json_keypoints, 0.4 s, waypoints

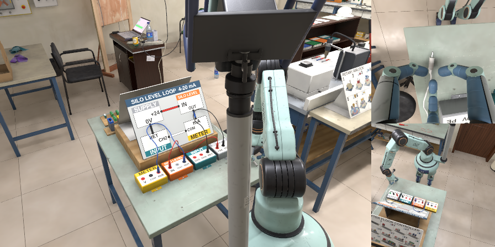R 330 -273 31, -14 10 -98, 56 83 1, 23, tips 0 -20 132, 17 10 133, -17 10 132. Base. Camera -372 534 907, 73 -42 -54, -52 -86 -2
{"arm": {"points": [347.1, -285.4, 149.2, 317.6, -290.7, 31.0, 341.8, -254.9, 31.3], "thumb": [0.0, -19.8, 132.4], "index": [16.9, 9.8, 132.6], "middle": [-17.0, 9.5, 131.9]}, "base": [0.0, 0.0, 0.000]}

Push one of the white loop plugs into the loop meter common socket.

{"arm": {"points": [370.2, -289.1, 150.3, 330.4, -292.6, 35.1, 344.5, -251.7, 37.1], "thumb": [0.0, -19.9, 132.4], "index": [17.0, 9.8, 132.5], "middle": [-16.9, 9.4, 132.4]}, "base": [0.1, 0.1, 0.000]}
